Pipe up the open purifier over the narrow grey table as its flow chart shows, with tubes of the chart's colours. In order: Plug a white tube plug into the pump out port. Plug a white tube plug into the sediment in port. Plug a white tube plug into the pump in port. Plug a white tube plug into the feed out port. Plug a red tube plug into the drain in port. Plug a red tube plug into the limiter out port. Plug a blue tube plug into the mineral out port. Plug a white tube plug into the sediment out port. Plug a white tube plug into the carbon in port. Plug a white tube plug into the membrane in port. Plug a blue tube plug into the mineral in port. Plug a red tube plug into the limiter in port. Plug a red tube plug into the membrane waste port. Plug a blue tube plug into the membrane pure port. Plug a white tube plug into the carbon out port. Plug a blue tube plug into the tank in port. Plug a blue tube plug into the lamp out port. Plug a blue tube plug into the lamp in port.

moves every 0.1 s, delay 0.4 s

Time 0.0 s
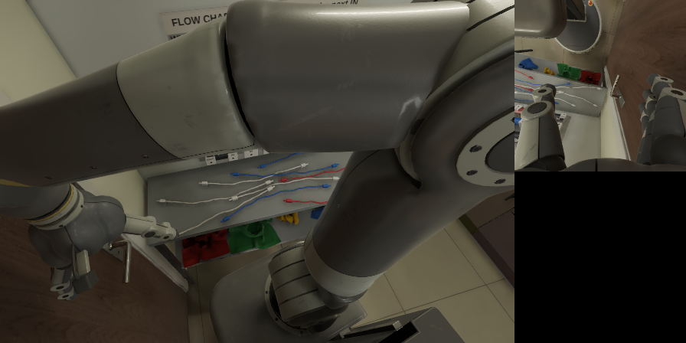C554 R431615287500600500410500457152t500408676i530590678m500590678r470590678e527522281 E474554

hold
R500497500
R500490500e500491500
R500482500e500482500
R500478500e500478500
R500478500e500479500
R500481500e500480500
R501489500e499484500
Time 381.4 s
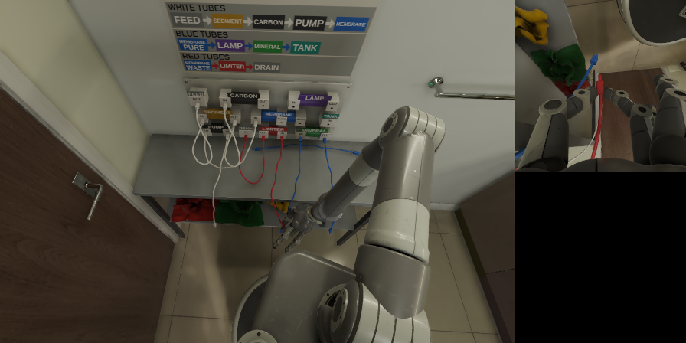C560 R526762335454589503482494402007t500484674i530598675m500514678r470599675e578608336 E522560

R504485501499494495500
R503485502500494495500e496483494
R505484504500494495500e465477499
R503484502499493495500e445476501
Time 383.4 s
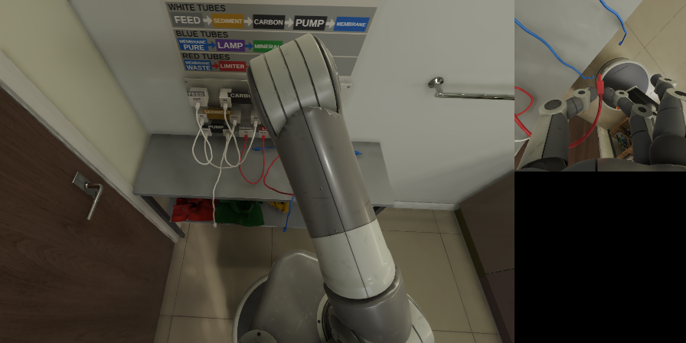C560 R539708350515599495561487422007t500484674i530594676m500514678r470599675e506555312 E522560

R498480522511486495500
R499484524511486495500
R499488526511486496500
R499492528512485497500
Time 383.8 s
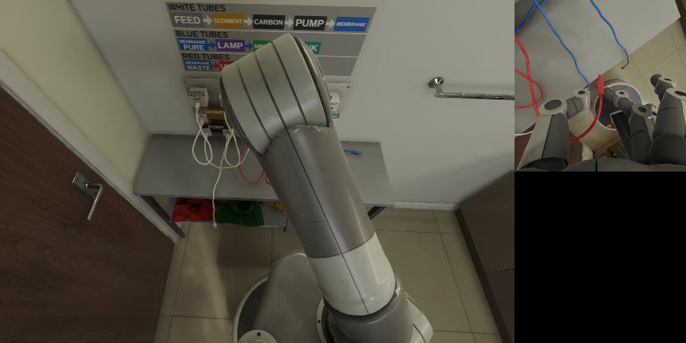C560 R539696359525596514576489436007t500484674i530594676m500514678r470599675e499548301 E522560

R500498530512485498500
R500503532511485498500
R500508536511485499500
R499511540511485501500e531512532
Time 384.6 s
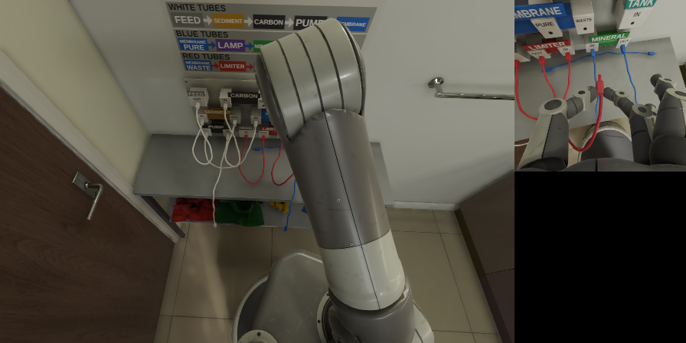C560 R539691384519583552596496471007t500484674i530594676m500514678r470599675e508546305 E522560

R502504522501499501500e508510511
R501502512
R501501505
hold
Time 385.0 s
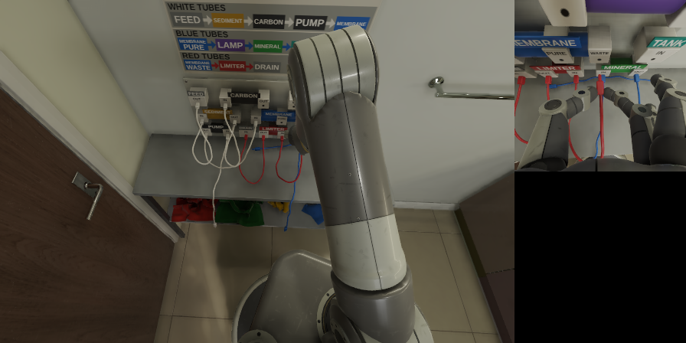C560 R539696406509577563599499487007t500484674i530594676m500514678r470599675e518555317 E522560

hold
R500500500
hold
hold
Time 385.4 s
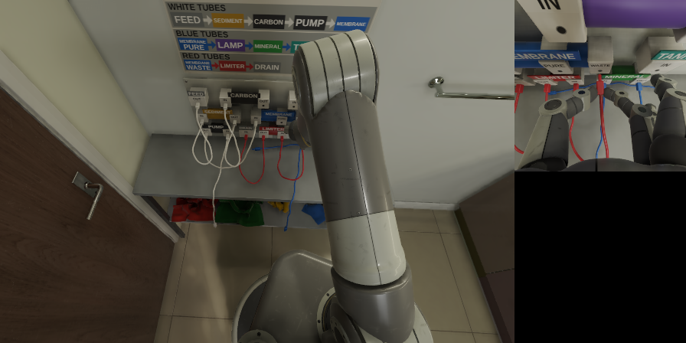C560 R539697412508577564599500488007t500484674i530594676m500514678r470599675e521558320 E522560

R500502501502502500500
R500503503504504500500
R499502504
R499500505
R502500505
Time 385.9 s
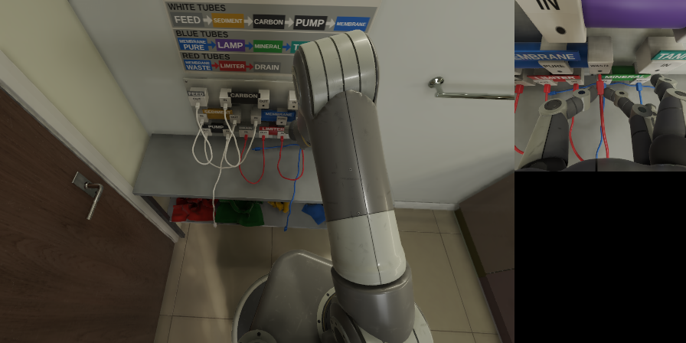C560 R539697412508576564599500487007t500484674i530594676m500514678r470599675e521558321 E522560

R501500505
R500500504
hold
hold
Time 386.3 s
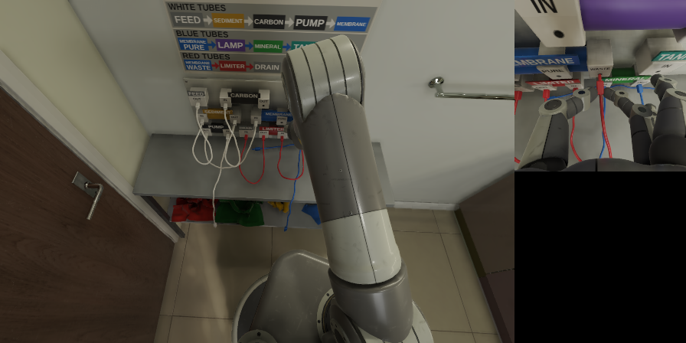C560 R539698414510574566599500484007t500484674i530594676m500514678r470599675e517560321 E522560

R500500501506500499500
R500500501512500498500
R500500501514500498500
R500500501515500498500e480519505
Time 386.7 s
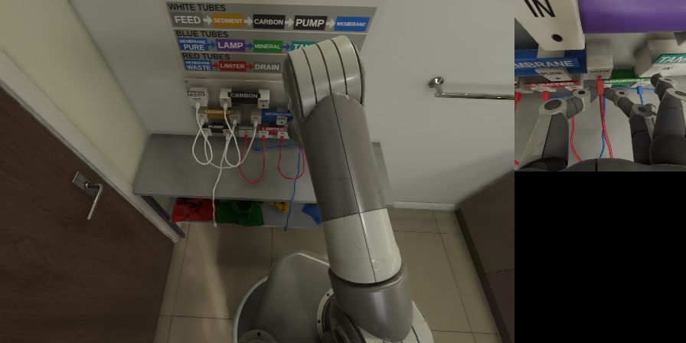C560 R539698415510574566599500484007t500484674i530594676m500514678r470599675e518561322 E522560

R500499501515500497500
R499499501515500497500
R500499501516500498500
R500500502515500498500
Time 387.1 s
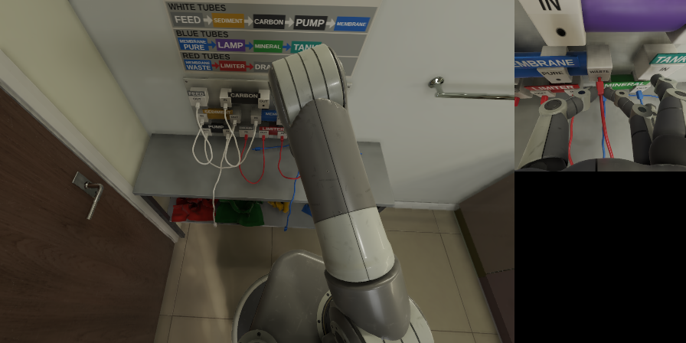C560 R540698415512563577599500484007t500484674i530594676m500514678r470599675e513565323 E522560

R500499503
R500498506
R500497508
R500499508500500500500
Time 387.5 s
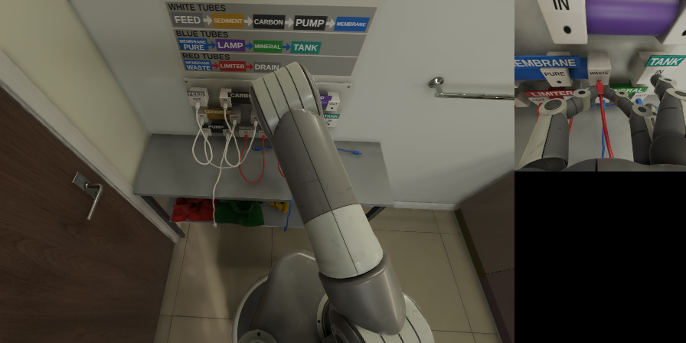C560 R540698415514544588599500484007t500484674i530594676m500514678r470599675e506574326 E522560

R500499508
R500499509
R500500509
R500500510
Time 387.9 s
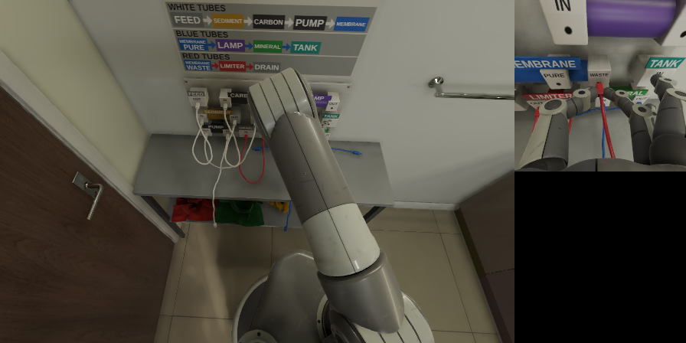C560 R539698416515541590599499484007t500484674i530594676m500514678r470599675e505578327 E522560

R500498510
R500496510
R500495511
R500495507
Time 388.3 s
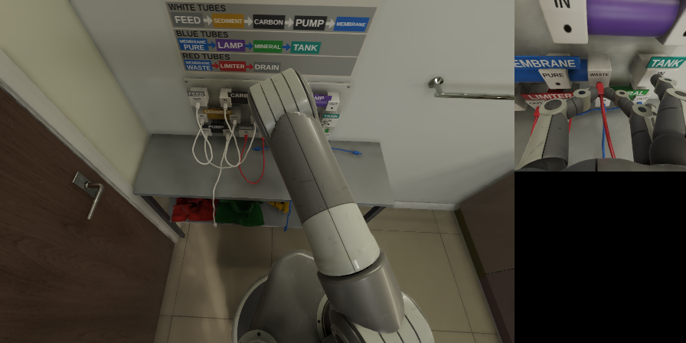C560 R540699417515542590599499484006t500485674i530594676m500514678r470599675e505578328 E522560

R500496508
R500498507
R500499504
R500499500
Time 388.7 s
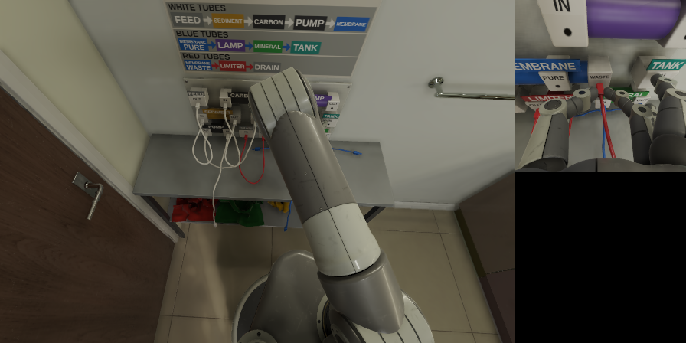C560 R540698418515542590599499484006t500485674i530594676m500514678r470599675e505578328 E522560

R500499500
hold
hold
R500499498e496501499
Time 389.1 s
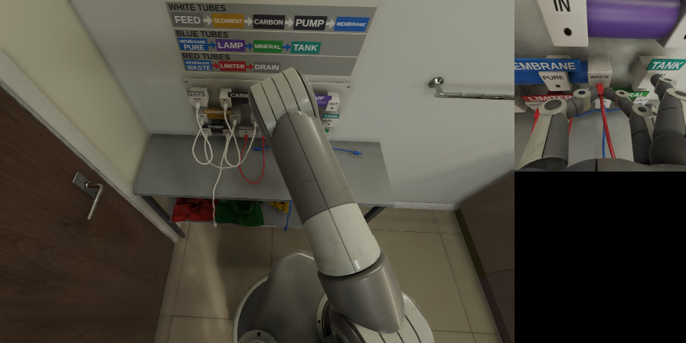C560 R540698417515541590599499484007t500484674i530594676m500514678r470599675e505578328 E522560

R499499496
hold
hold
hold
Rt500511496m500481492
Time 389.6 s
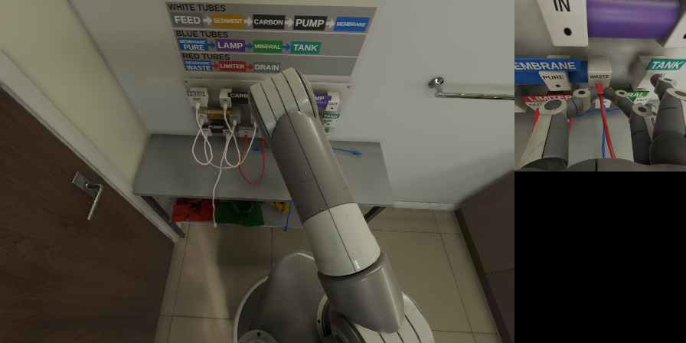C560 R540698417515541590599499484007t500484674i530594676m500514678r470599675e505578327 E522560

Rt500501500m500499500
Rt500499500m500501500
Rt500497499m500502499
Rt500496499m500502499
Ri500502499m500503499r500502499
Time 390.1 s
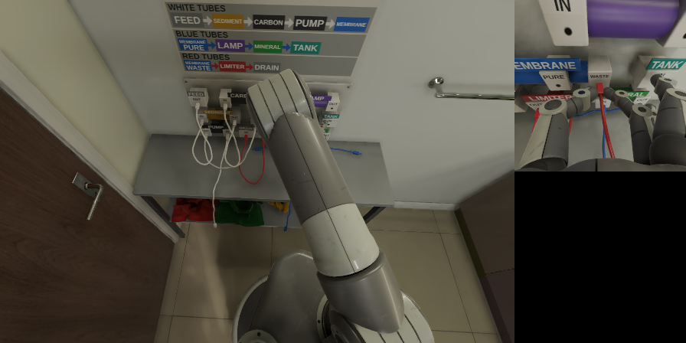C560 R539699416515541590599499484008t500483675i530594676m500515679r470599675e504578327 E522560

R501500499t500499500
Ri500505498m500503500r500505497
Rt500499501i500517491r500514491
Ri500520489m500501500r500515490
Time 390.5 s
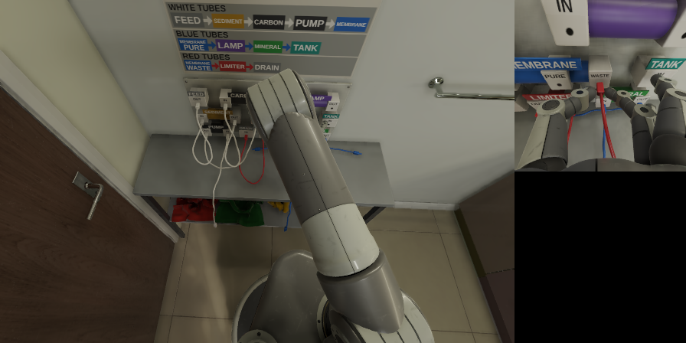C560 R539698416515541590599499484013t500481674i530594676m500518679r470599675e504578327 E522560

R500500500t500498501i500516490r500516489
Ri500513490r500513490
Ri500510492
R500498497i500508494r500505495
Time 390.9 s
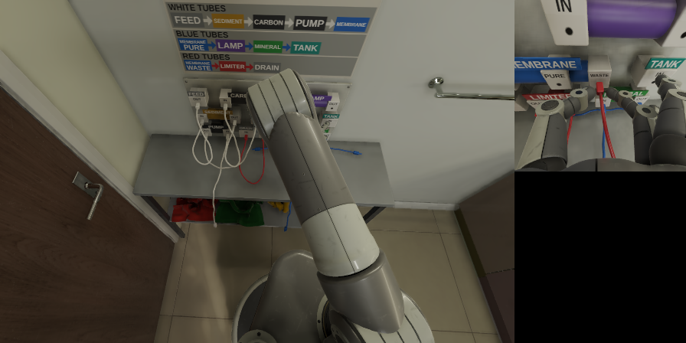C560 R539698416514541590599499484018t500479675i530605671m500521678r470608670e504578327 E522560

R500494491499500501500
R499487484498500501500
R499479477496500501500
R502477469497501500500r500501500
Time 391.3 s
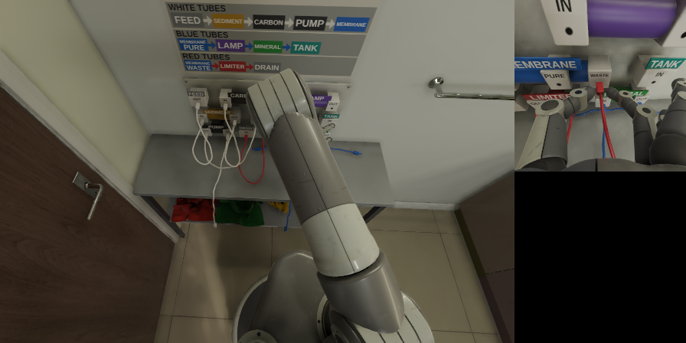C560 R539698416515541590599499484020t500478675i530622659m500521678r470622659e504578327 E522560

R508480461500502499500r500501500e498478484
R515490460506503498500e487501494
R522502464512504497500e481531509
R525512468516504496500e482553521
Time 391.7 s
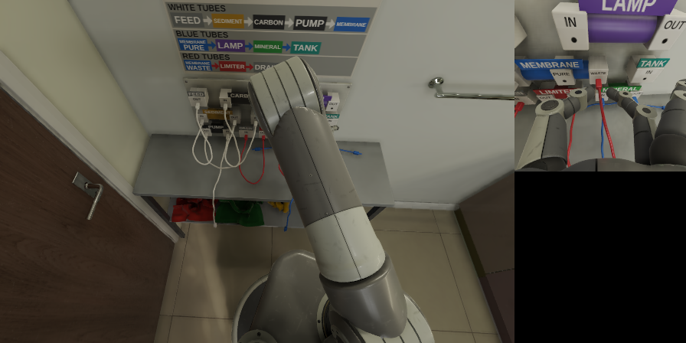C560 R539692407514545588599500484020t500478675i530624657m500521678r470624657e505570323 E522560

R527516469518505495500e485566525
R528517470517508494500i500500499e485567520
R529519473513512493500
R527520479508515494500i500501499
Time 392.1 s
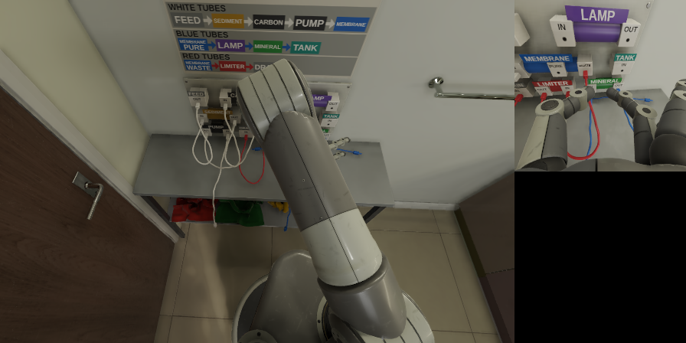C560 R545688393519537591598499480020t500478675i530624657m500521678r470625657e501569321 E522560

R523519487503517495500i500505496
R518517494499519497500i500505496e499507501
R515515499496519500500i500503498e506494502
R512514502494518501500e516486506
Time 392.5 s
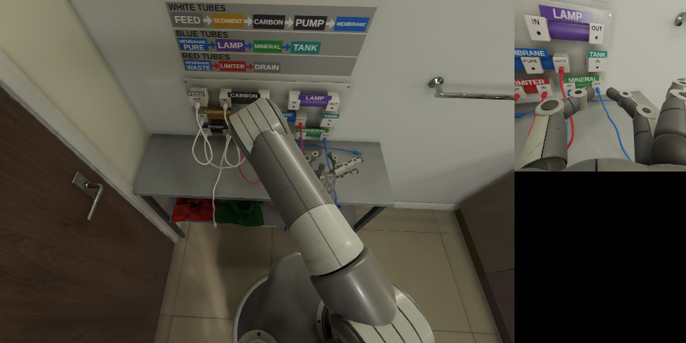C560 R559695379535512593594495465020t500478675i530621660m500521678r470625657e496595329 E522560

R511513505492518502500e521482507
R510512507492518503500e522481507
R508511508492517505500
R511511509491516506500
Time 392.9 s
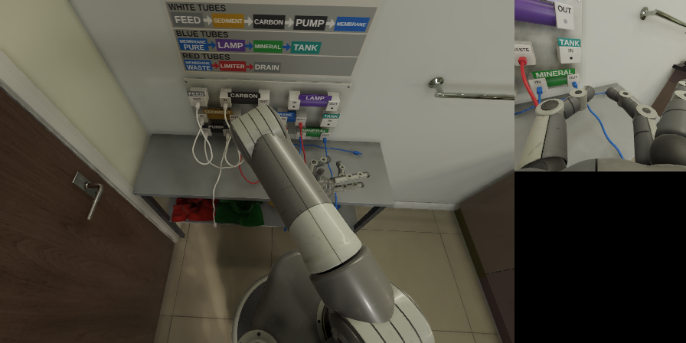C560 R567702376556512582583492444020t500478675i530625657m500521678r470625657e496601330 E522560

R515512511491515507500
R520514514491513509500
R525515517490511511500
R531517519490508513500
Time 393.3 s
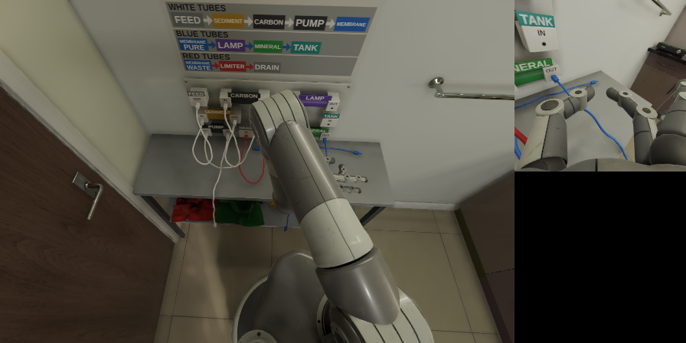C560 R572708378577525559563487423020t500478675i530625657m500521678r470625657e505594333 E522560

R537518521490504515500
R542518523490499516500e564489502
R544517523490495516500e564493499
R543516522491491515500e560495495
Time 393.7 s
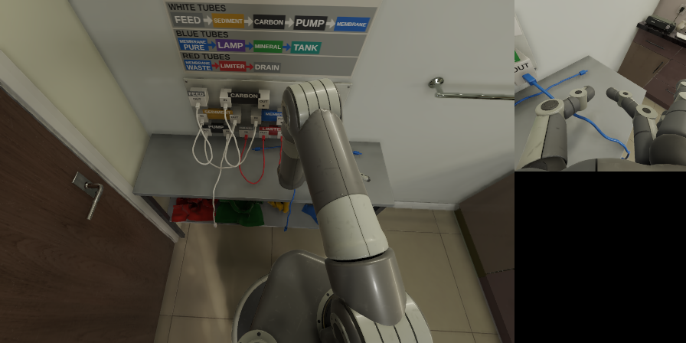C560 R580714384582540541550483415020t500478675i530625657m500521678r470625657e521590337 E522560

R541514522491488514500e556497492
R536512519492488512500
R528509514495490509500
R519506509496492506500
